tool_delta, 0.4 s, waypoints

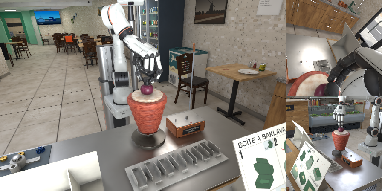R 8 237 730, -1 100 1, 91 1 -40, 35, tips 21 36 176, 34 92 178, 9 93 178, -14 57 93, -30 56 84. Camera 571, -2 40 91, 100 4 0

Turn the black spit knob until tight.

R500500499498499560483t501518496i498492498m500489497r500500493l501501494
